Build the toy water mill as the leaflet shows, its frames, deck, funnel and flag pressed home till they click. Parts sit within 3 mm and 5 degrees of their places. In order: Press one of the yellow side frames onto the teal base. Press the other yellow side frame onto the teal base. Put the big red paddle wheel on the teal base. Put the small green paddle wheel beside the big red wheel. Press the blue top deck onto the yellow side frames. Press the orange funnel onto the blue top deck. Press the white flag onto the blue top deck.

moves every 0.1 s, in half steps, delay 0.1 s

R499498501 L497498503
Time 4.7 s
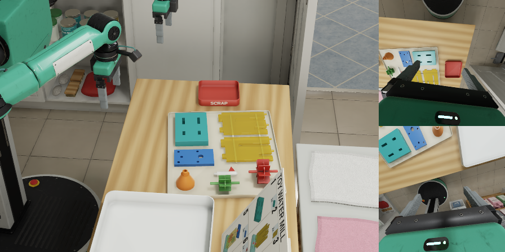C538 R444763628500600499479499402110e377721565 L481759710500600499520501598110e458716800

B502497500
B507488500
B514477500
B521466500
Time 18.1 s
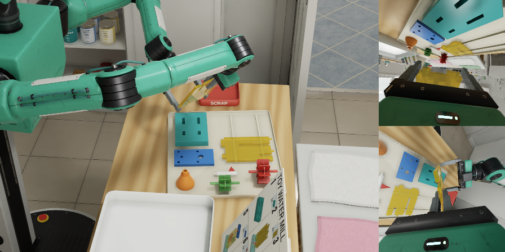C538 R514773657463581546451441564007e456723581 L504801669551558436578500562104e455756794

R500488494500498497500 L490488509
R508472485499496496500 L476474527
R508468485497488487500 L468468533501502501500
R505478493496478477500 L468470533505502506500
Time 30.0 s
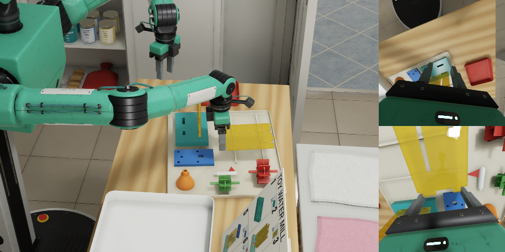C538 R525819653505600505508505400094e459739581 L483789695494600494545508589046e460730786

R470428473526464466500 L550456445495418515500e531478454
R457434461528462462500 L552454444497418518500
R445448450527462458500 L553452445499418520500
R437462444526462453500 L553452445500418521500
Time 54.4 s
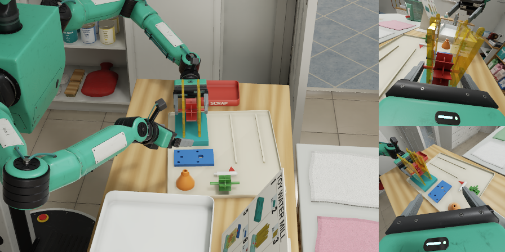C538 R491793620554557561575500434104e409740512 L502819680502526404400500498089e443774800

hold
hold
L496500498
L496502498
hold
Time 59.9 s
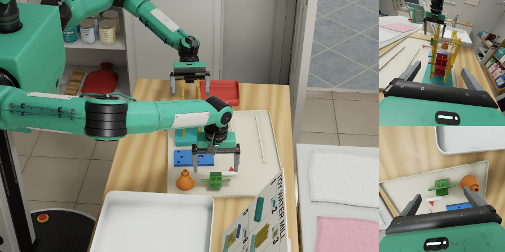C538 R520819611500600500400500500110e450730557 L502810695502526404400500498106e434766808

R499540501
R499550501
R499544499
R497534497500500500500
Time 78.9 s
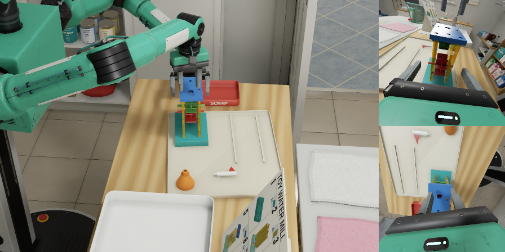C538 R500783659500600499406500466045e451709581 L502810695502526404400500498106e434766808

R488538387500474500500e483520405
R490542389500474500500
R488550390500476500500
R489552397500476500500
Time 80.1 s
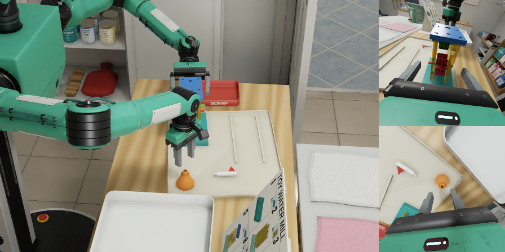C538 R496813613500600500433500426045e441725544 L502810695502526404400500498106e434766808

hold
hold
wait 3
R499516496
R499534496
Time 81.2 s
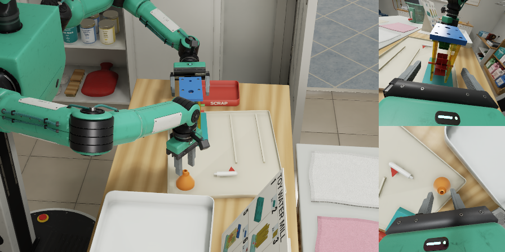C538 R497821613500600500433500425045e443731544 L502810695502526404400500498106e434766808

R497510500
hold
hold
R497498497500500500460
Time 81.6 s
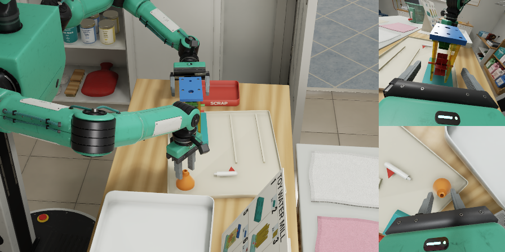C538 R497824613500600500433500425045e443732545 L502810695502526404400500498106e434766808

R499498499500500500460
R499498499500500500468
hold
hold
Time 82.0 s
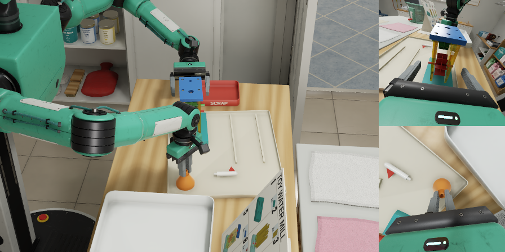C538 R497824613500600500434500425015e443732545 L502810695502526404400500498106e434766808

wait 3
L499470496499502499482
L502438493496504498500
L502414490493504498500
R497494500 L504402489493506498500
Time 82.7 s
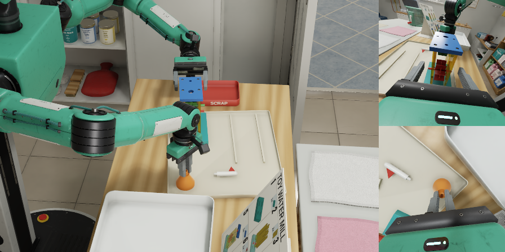C538 R497824613500600500434500425015e443732545 L503801695501524403400500499088e434765808

R497472500 L505392488492508497500
R499450499501500499500 L507382486490510498500e517482493
R499444501509500495500 L507380486487510498500e525478489
R501450507516500491500 L509380486487510498500e528484486
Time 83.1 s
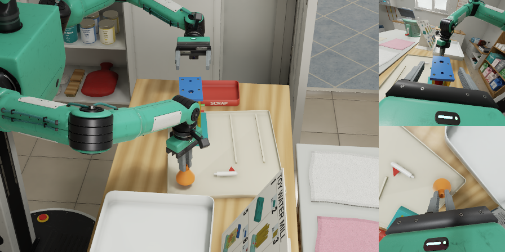C538 R497817613501600501434502425015e442729544 L504778692495518402400502505088e436761808

R503448516524500484500 L512380484487510498500e535490479
R508436527531500481500 L517380483486510496500
R512426543538500477500 L518382481482512495500
R514420557541500474500e474504467 L523384477479516494500
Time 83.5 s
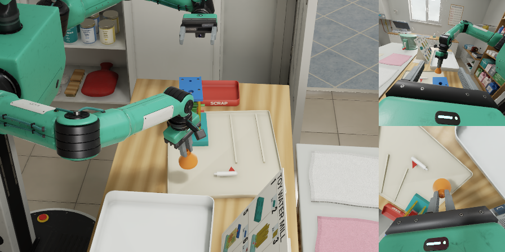C538 R499803620515596525436528429015e434727535 L509749689486506401401506514088e445757803

R516416569543500473500e482506476 L531394472472520495500
R518414578543500473500e491510487 L537414467465524494500
R521416581543500473500e499514496 L535474461461526492500
R519416582543500473500e505512503 L529534461458524492500
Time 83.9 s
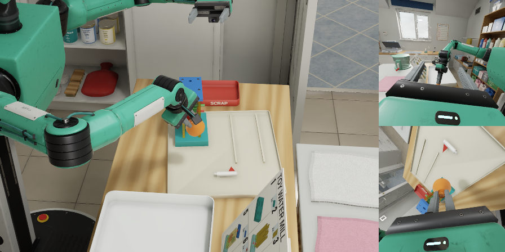C538 R503785636533579552444560443015e432728531 L516733682469484406405516528088e460761788

R515420577540500475500 L518576466462520493500
R511426570537498478500 L505594472472516495500
R509436559531498481500 L496594477479512497500
R508442549528500483500 L493590480482510497500e510556454
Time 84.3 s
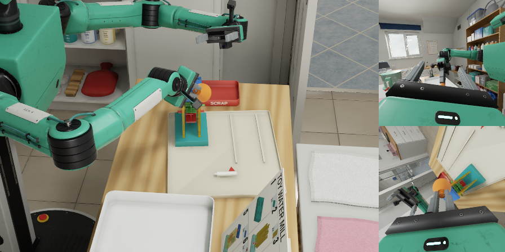C538 R506771650542559569455580460015e433729532 L519749677458467415410526535088e465774778

R508450539524500484500 L491578484486508499500
R504462529519500488500 L491564487490506498500
R499478517512500492500 L492554488493504498500
L492540491494502500500
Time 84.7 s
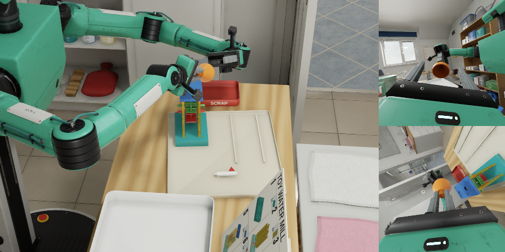C538 R508761657547543577463589473015e435731534 L518765673453459422412530537088e466785770

L493522495497502500500
R496498498
hold
hold
hold
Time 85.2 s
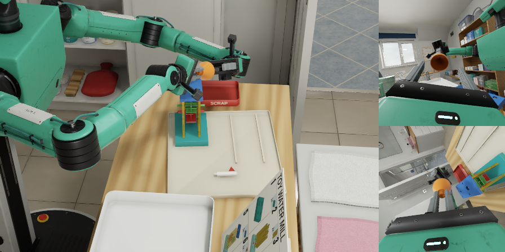C538 R508761658547542577464589474015e435731534 L517770673452458423412531537088e466788768

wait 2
L493492480501498499500
L488484460
L483480454501498499500
L480480459e508496491
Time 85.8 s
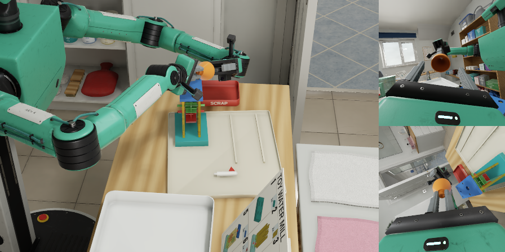C538 R508761658547542577464589474015e435731534 L516768669453458422412531537088e466788767

L481484469e506492495
L484488479e506494495
Le503500495
hold
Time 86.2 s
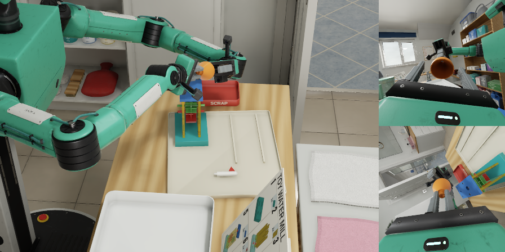C538 R508761657547542577464589474015e435731534 L513765662453459422412531536088e467787766

L497498500
L497498500501500499460
L497498500501500499460
L497498500500500500460
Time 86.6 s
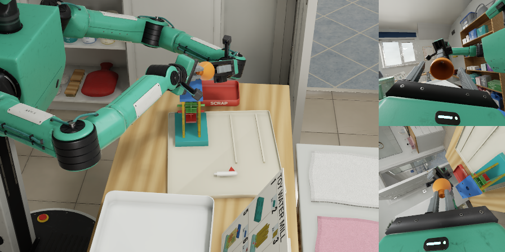C538 R508761657547542577464589474015e435732534 L513765662453459422412531536075e468787766

L497498497500500500460
L496496498500500500490
L497496500500500500490
L497498500500500500490
hold
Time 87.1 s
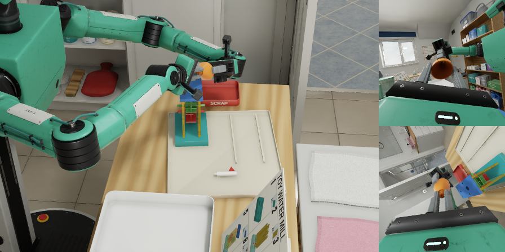C538 R508761657548542577464589474013e435731534 L513765662453460421412531536050e468787766

hold
hold
hold
R496498501500500500531
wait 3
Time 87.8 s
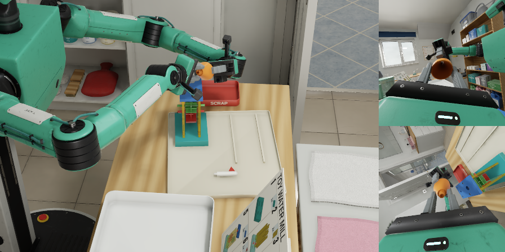C538 R508761658548542577463589474044e435731534 L513765662453460422412531536049e468787766

R491492490 L500500503501500499500
R479482468e476494476 L506506513506498495500
R472478456494500500500 L506510516511498488500
R472482456487498501500 L501510510518498478500
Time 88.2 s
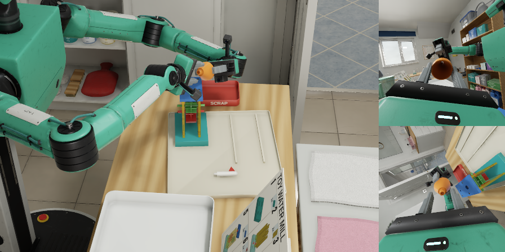C538 R506760655547542577463589474044e432730532 L514766663453462421413532537049e468786767

R480494462477492501500 L496510504524496470500
R488510460467490502500 L494512505530496465500
R501532456459486502491 L490512506535498461500
R516558451452482503500 L485510508536500460500
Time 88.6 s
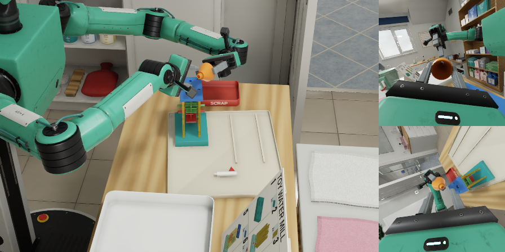C538 R502759645544555571464583458044e427727527 L514769665449486415419542541049e468779770

R527580449450480507500 L483508505535500458500
R537596451451480508500e539504538 L481508506537502457500e506436516
R542604457454478509500 L480508507538504458500
R543606462457478509500 L478506509538506458500
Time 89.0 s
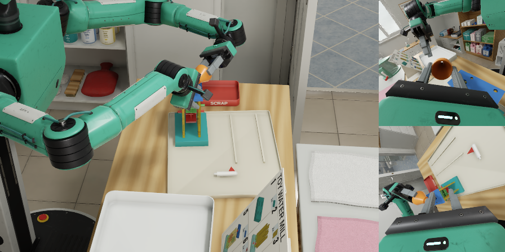C538 R508775635532578553470562427035e432728532 L510771666450524416434553554049e469767775

R542606466460478509500 L477506507538508458500
R539602468461478510500 L477504507539510460500
R536596474464480511500e550524568 L477504507539512463500
R530590479467480511500e547524571 L477504507539512463500
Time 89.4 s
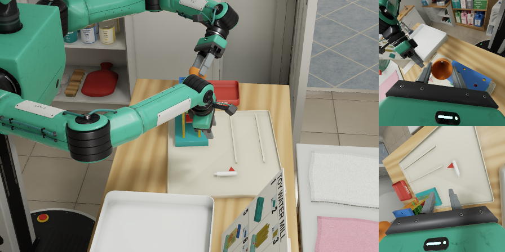C538 R518798628518593532481535408035e443733544 L506773668459560431454552572049e470754777

R524580482470480511500 L478504509539514463500
R515570484471480512500 L481504509540514464500e513444475
R509558486474482510500 L485504508542514466500
R503548492477484510500 L487504509542516466500
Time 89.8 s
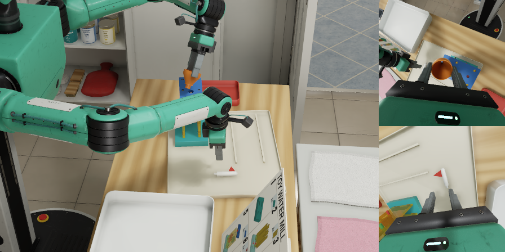C538 R523816624506599512494512401035e451738557 L502774670474586456475538589049e471743774

R499532493484490506500 L490506509540516470500
R499512499493496504500 L494506508538516474500
L497506505534514478500
L498504504527510482490
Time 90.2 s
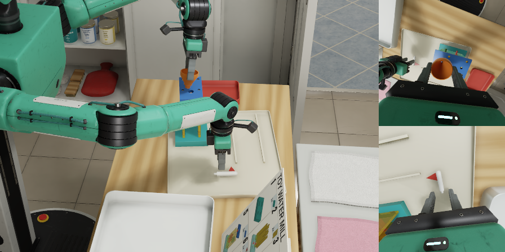C538 R524823623499600500502500400035e455742565 L501776672493599489494511599052e475732765

L498502504519506488490
L497500503509504495490
L497500500501502499490
hold
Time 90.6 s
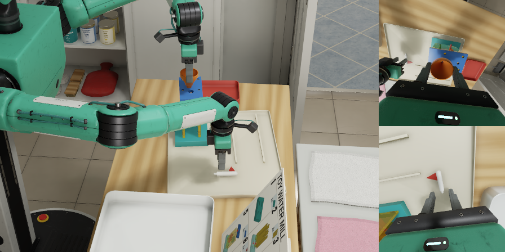C538 R524823623499600500502500400035e455742565 L501777673500600500498500600054e476730762

hold
hold
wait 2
L502506496
L506516492500500497500
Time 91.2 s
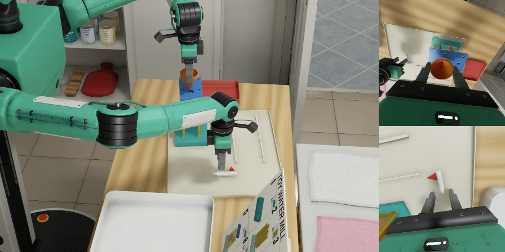C538 R524823623499600500502500400035e455742565 L501777673500600500499500600055e476730762

L505520493
L500518497
L497516500
L497514500
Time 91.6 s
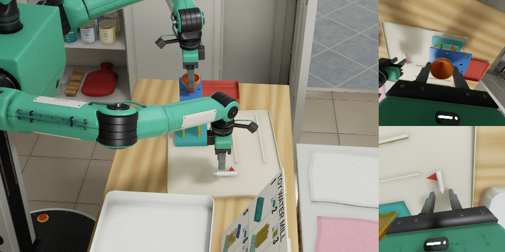C538 R524823623499600500502500400035e455742565 L502782672501600500499500600055e476732762

L496510498
hold
hold
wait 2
L497506500e502498496
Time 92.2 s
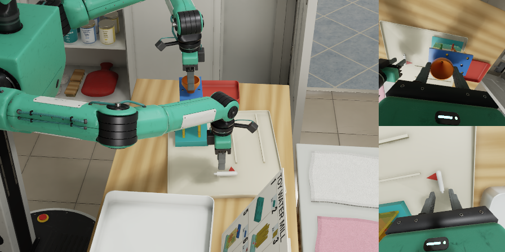C538 R524823623499600500502500400035e455742565 L502783672502600500499500600055e476733762

L497514500
L499518499
R499500499 L499522499
hold
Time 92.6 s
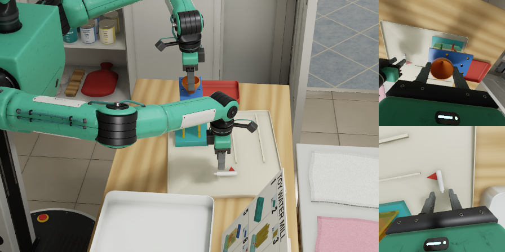C538 R524823623500600500502500400035e455742565 L502784672502600499499501600055e476733762

hold
L496510498
L496500498
L496492498
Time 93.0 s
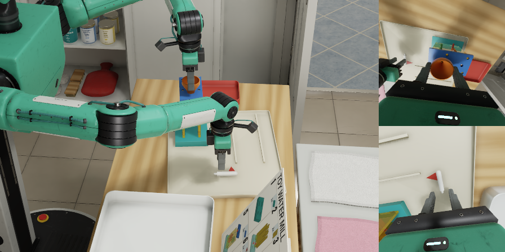C538 R524823623499600500502500400035e455742565 L502784672502600499499501600055e476733762

L496486498
L496484498
hold
hold
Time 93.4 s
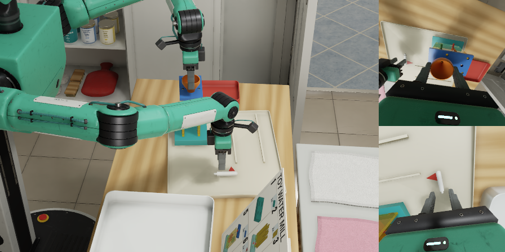C538 R524823622499600500502500400035e455742565 L502782671501600500499500600055e476732762

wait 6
L497494500
hold
hold
hold
L496502498
L496508498
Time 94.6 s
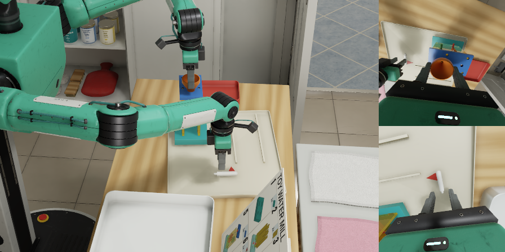C538 R524823623499600500502500400035e455741565 L502782672501600499499501600055e476732762

L497506500
L497500500500500500521
hold
hold
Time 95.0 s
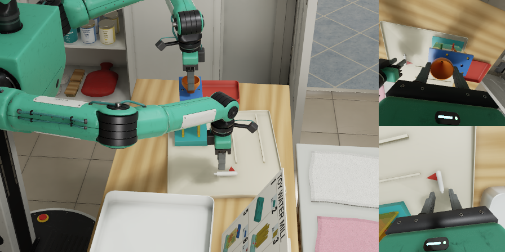C538 R524823623499600500502500400035e455741565 L502783672501600499499501600062e476733762

hold
R497502500 L497496500
R500518500 L497478500
R503538500500500497500 L497458500
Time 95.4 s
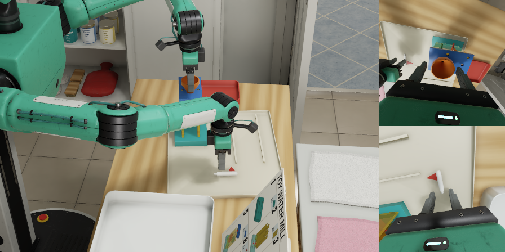C538 R524823623499600500502500400035e455742565 L502783672501600499499501600076e476733762

R500546500 L499448499
R497544500 L497448497
R499532499 L496458498
R499522499 L497466500
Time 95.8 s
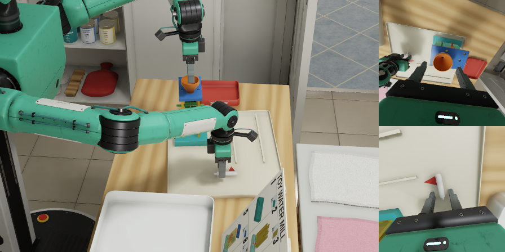C538 R525833623500600500502500400035e456747567 L502773672501600499499501600076e476729761

R497512500 L497478500
hold
hold
R497500500500500500465
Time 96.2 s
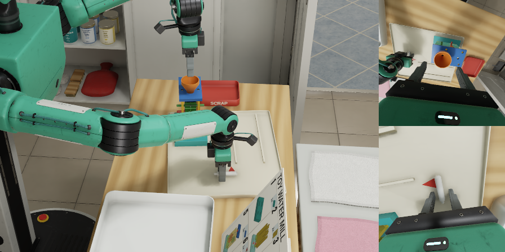C538 R525835623501600500502500400035e456749567 L502769672501600500499501600076e476727761

hold
hold
hold
hold
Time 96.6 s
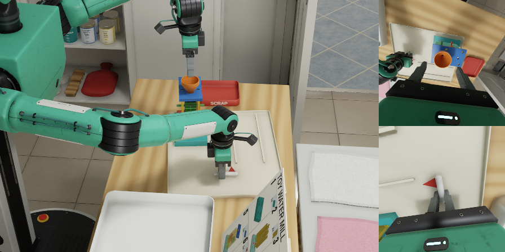C538 R525835623501600500502500400013e456749567 L502769672501600500499500600076e476727761

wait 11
L499500499
hold
hold
hold
R497474500 L500494497497484503468e499494499
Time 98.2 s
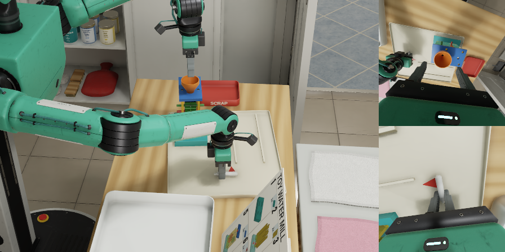C538 R525835623501600500502500400013e456749567 L502769672501600500499501600076e476727761

R497450500501498499500 L506488498495466507500
R499438501506492495500 L511478498492450509500
R497444505512486489500 L513474497491440514500
R495440515518478481500e481474458 L519468497489432518500
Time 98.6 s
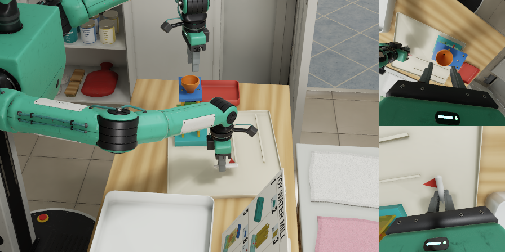C538 R525825624504600504507504400013e454743562 L505766671495600494465504594044e475726761

R491430526523472474500e476474449 L523464496489424521500
R485416540525466467500e472476444 L523460499491422524500
R480404553526464463500e471474449 L523460499494422527500
R474400561525464462500e472476456 L523462496497424530500
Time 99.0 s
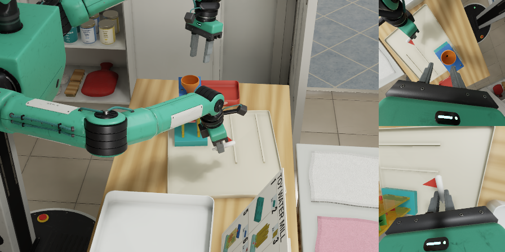C538 R522808632523594525533516407013e448736551 L510758671484597481420498559044e475724761

R469400568521466460500 L523462496498424531500
R469406568518470460500 L520466496502426533500
R468410566518472460500 L516472497504428534500e502488487
R468414563517474461500 L513476494505428539500e502490487
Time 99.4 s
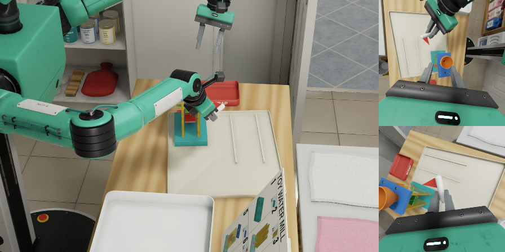C538 R517790644539582543556516418013e443732545 L515752670475593472404478514044e475722760

R471420555514478464500 L509482492508430539500e502492487
R476432545510482469500 L503490492509438537500
R481440538507486472500 L499496493508444533500
R482448532507488475500 L496502493507454529500
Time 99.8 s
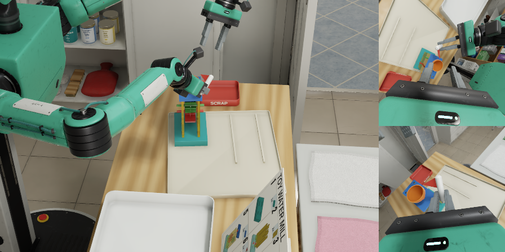C538 R512774656550566556570507429013e441729542 L517748669466586462418453467044e475720758

R486460523506490479500 L492504494506466524500
R492478512 L495502494503482513500
R496492504 L497500497501494504500
hold
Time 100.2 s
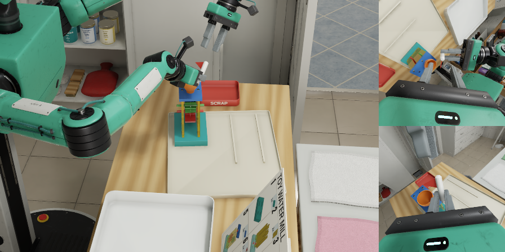C538 R510767660554558561575500433013e440728542 L517749668462582457435443449044e475721759

hold
hold
hold
L496498498
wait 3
L494510490501498501500
